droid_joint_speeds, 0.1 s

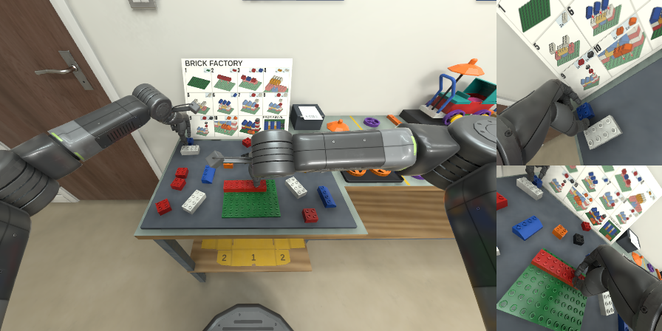R joints 109 25 -93 116 59 -88 92, 491 -23 54, 0 0 -100, 100 1 0, 0, tips 15 37 123, 17 53 123, 6 44 69, -10 40 63, -21 39 57. L joints 100 36 -84 69 64 -64 39, 716 239 41, 0 0 -100, -100 -2 0, 21, tips 15 -22 124, 15 -72 126, 6 -43 74, -10 -41 66, -21 -39 59. Torso joints 156. Base. Head 0 34. Camera 186 1 434, 69 0 -72, 0 -100 0

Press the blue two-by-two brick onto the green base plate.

[0.00, 0.01, 0.00, 0.01, 0.01, 0.00, 0.00, 0.92, 0.000, 0.000, 0.000, -0.004, 0.016, 0.002, 0.000, 0.000, 0.000, 0.001, -0.003, 0.016, -0.009, 0.002, 0.012, -0.03, -0.01, 0.00, -0.01, -0.02, 0.02, 0.00, 0.82, 0.002, -0.032, 0.001, 0.001, 0.028, 0.000, 0.000, 0.000, 0.000, 0.000, 0.000, 0.000, 0.000, 0.000, 0.000, 0.001, 0.000, 0.000, 0.00, 0.00, 0.00]
